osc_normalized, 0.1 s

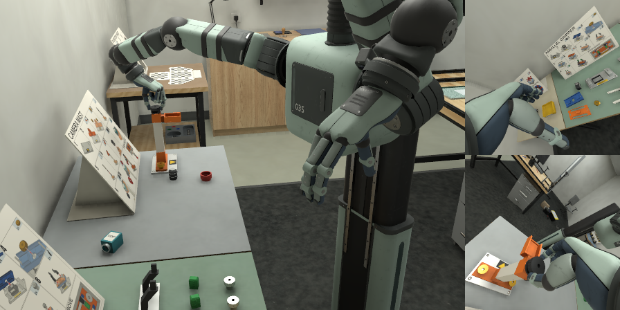R 275 -643 218, 1 1 -100, -78 62 0, 17, tips 12 19 104, 12 59 105, 5 38 52, -8 36 47. L 397 396 442, 0 0 -100, -100 0 0, 81, tips 13 10 103, 18 -89 104, 3 -89 105, -11 -90 102. Base. Camera 750 774 710, -43 -80 -42, -87 49 -3

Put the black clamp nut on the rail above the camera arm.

[-0.002, -0.004, -0.002, -0.002, -0.003, -0.297, 0.95, 0.000, 0.000, 0.000, 0.000, 0.000, 0.000, 0.000, 0.000, 0.000, 0.000, 0.000, 0.000, -0.002, 0.000, 0.000, 0.000, 0.000, 0.000, -1.00, 0.000, 0.000, 0.000, 0.000, 0.000, 0.000, 0.000, 0.000, 0.000, 0.000, 0.000, 0.000, 0.000, 0.000, 0.000]
